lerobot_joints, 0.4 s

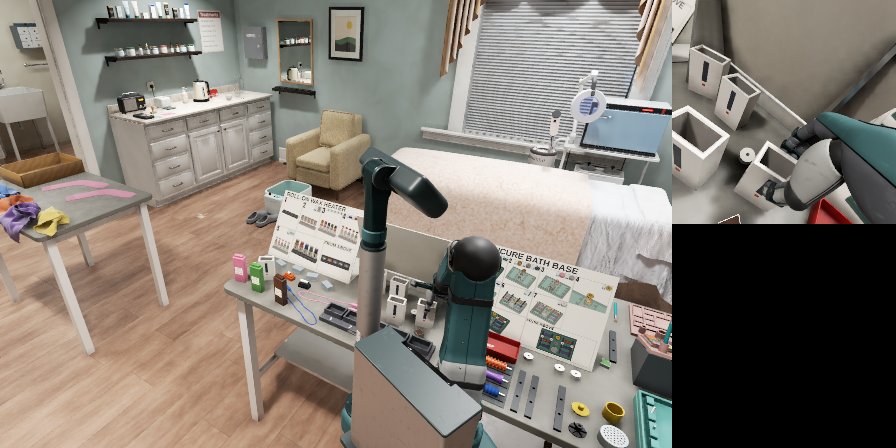R joints -47 8 130 4 18, 368 363 83, -10 16 -98, 84 54 0, 32, tips 15 24 124, 21 70 125, 4 71 125. Torso joints 529. Base. Camera -502 -340 958, 50 73 -46, 83 -56 1
{"j1.pos": -46.7, "j2.pos": 8.4, "j3.pos": 129.5, "j4.pos": 3.6, "j5.pos": 17.9, "grip.pos": 33, "thumb_x.pos": 15.1, "thumb_y.pos": 24.2, "thumb_z.pos": 124.0, "index_x.pos": 21.4, "index_y.pos": 70.2, "index_z.pos": 125.0, "middle_x.pos": 4.1, "middle_y.pos": 71.4, "middle_z.pos": 125.0, "t1.pos": 528.9, "forward.pos": 0.0, "left.pos": 0.0, "turn_left.pos": 0.0}

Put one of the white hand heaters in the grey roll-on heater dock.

{"j1.pos": -46.8, "j2.pos": 7.3, "j3.pos": 129.1, "j4.pos": 5.1, "j5.pos": 17.9, "grip.pos": 17, "thumb_x.pos": 17.1, "thumb_y.pos": 41.2, "thumb_z.pos": 119.9, "index_x.pos": 20.4, "index_y.pos": 58.2, "index_z.pos": 122.0, "middle_x.pos": 4.1, "middle_y.pos": 64.4, "middle_z.pos": 123.0, "t1.pos": 529.0, "forward.pos": 0.0, "left.pos": 0.0, "turn_left.pos": 0.0}
